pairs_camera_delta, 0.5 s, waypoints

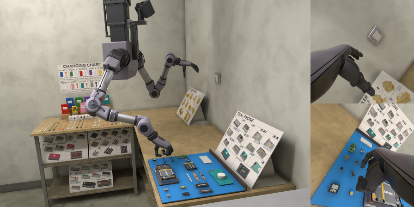R 53 308 1409, 5 97 23, 100 -5 0, 14, tips 15 24 109, 22 63 109, 5 43 74, -11 40 66, -27 37 60. L 298 -249 2043, 43 83 37, -90 35 26, 96, tips 15 12 123, 26 -105 124, 5 -106 125, -16 -106 122, -40 -102 103. Base. Camera 665, -5 -97 -22

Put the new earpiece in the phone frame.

R: position x=+2 y=+11 z=+7 rotation rx=-0.1 ry=-0.1 rz=+0.0 grip=-5 thumb thumb_x=+0 thumb_y=+5 thumb_z=-1 index index_x=+0 index_y=-1 index_z=+1 middle middle_x=+0 middle_y=+0 middle_z=+0 ring ring_x=+0 ring_y=+0 ring_z=+0 little little_x=+0 little_y=+1 little_z=+0 | L: position x=+0 y=+0 z=+0 rotation rx=-0.1 ry=+0.0 rz=+0.0 thumb thumb_x=+0 thumb_y=+0 thumb_z=+0 index index_x=+0 index_y=+0 index_z=+0 middle middle_x=+0 middle_y=+0 middle_z=+0 | base forward=+0 left=+0 turn_left=+0.0
